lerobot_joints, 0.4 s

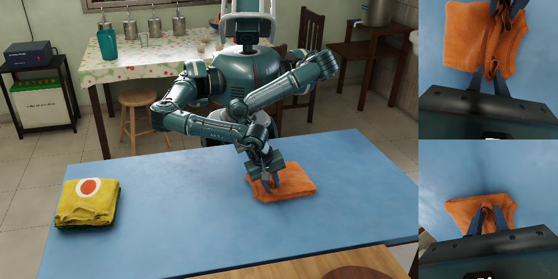R joints 94 27 -94 84 108 -76 -126, 497 -49 851, -9 31 -95, 0 -95 -31, 25. L joints 116 -9 -111 96 -78 84 96, 375 -51 853, 26 31 -91, 0 -95 -32, 25. Torso joints 262. Base. Camera 1356 -387 1578, -84 14 -52, 19 98 -4
{"right_j1.pos": 94.0, "right_j2.pos": 27.2, "right_j3.pos": -93.9, "right_j4.pos": 84.3, "right_j5.pos": 108.1, "right_j6.pos": -76.3, "right_j7.pos": -126.2, "right_grip.pos": 23, "left_j1.pos": 116.3, "left_j2.pos": -9.5, "left_j3.pos": -111.0, "left_j4.pos": 96.0, "left_j5.pos": -77.7, "left_j6.pos": 84.3, "left_j7.pos": 96.1, "left_grip.pos": 22, "t1.pos": 262.3, "forward.pos": 0.0, "left.pos": 0.0, "turn_left.pos": 0.0}

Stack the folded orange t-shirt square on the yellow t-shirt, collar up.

{"right_j1.pos": 95.2, "right_j2.pos": 27.9, "right_j3.pos": -94.8, "right_j4.pos": 84.3, "right_j5.pos": 107.2, "right_j6.pos": -79.3, "right_j7.pos": -126.1, "right_grip.pos": 43, "left_j1.pos": 115.6, "left_j2.pos": -10.0, "left_j3.pos": -109.6, "left_j4.pos": 94.5, "left_j5.pos": -78.2, "left_j6.pos": 82.5, "left_j7.pos": 96.6, "left_grip.pos": 43, "t1.pos": 262.3, "forward.pos": 0.0, "left.pos": 0.2, "turn_left.pos": 0.0}
